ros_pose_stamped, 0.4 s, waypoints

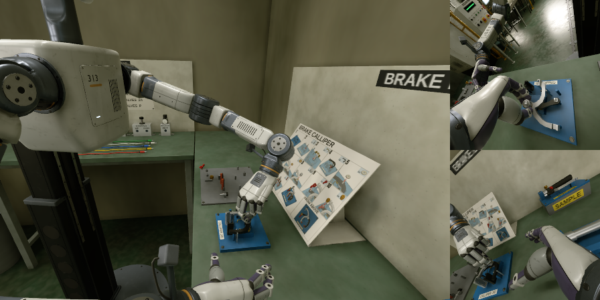R 538 -265 84, 18 91 -36, 98 -20 0, 96, tips 15 -12 123, 21 106 124, 4 106 125, -13 107 122, -28 104 102. L 564 -81 69, 0 0 -100, 69 72 0, 13, tips 16 -33 124, 24 -61 126, 6 -60 125, -10 -42 56, -22 -42 51. Base. Camera 520 -575 474, -6 93 -37, 100 8 2
right_pose: {position: {x: 0.5379, y: -0.2645, z: 0.0839}, orientation: {x: -0.638, y: -0.524, z: -0.437, w: 0.357}}
right_gripper: {position: 0.0960}
right_thumb: {thumb_x: 0.0150, thumb_y: -0.0121, thumb_z: 0.1231}
right_index: {index_x: 0.0211, index_y: 0.1057, index_z: 0.1242}
right_middle: {middle_x: 0.0040, middle_y: 0.1063, middle_z: 0.1253}
right_ring: {ring_x: -0.0125, ring_y: 0.1067, ring_z: 0.1216}
right_little: {little_x: -0.0281, little_y: 0.1044, little_z: 0.1022}
left_pose: {position: {x: 0.5644, y: -0.0813, z: 0.0687}, orientation: {x: -0.373, y: -0.928, z: 0.001, w: 0.000}}
left_gripper: {position: 0.0131}
left_thumb: {thumb_x: 0.0159, thumb_y: -0.0326, thumb_z: 0.1241}
left_index: {index_x: 0.0242, index_y: -0.0613, index_z: 0.1256}
left_middle: {middle_x: 0.0060, middle_y: -0.0601, middle_z: 0.1254}
left_ring: {ring_x: -0.0099, ring_y: -0.0423, ring_z: 0.0562}
left_little: {little_x: -0.0216, little_y: -0.0416, little_z: 0.0513}
base: {forward: 0.0000, left: 0.0000, turn_left: 0.000}

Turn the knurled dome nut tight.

right_pose: {position: {x: 0.5378, y: -0.2642, z: 0.0840}, orientation: {x: -0.638, y: -0.524, z: -0.436, w: 0.357}}
right_index: {index_x: 0.0211, index_y: 0.1056, index_z: 0.1243}
right_ring: {ring_x: -0.0126, ring_y: 0.1067, ring_z: 0.1216}
left_pose: {position: {x: 0.5645, y: -0.0809, z: 0.0690}, orientation: {x: -0.373, y: -0.928, z: 0.000, w: 0.000}}
left_gripper: {position: 0.0213}
left_thumb: {thumb_x: 0.0158, thumb_y: -0.0278, thumb_z: 0.1242}
left_index: {index_x: 0.0240, index_y: -0.0663, index_z: 0.1256}
left_middle: {middle_x: 0.0060, middle_y: -0.0647, middle_z: 0.1255}
left_ring: {ring_x: -0.0099, ring_y: -0.0413, ring_z: 0.0562}
left_little: {little_x: -0.0212, little_y: -0.0416, little_z: 0.0513}
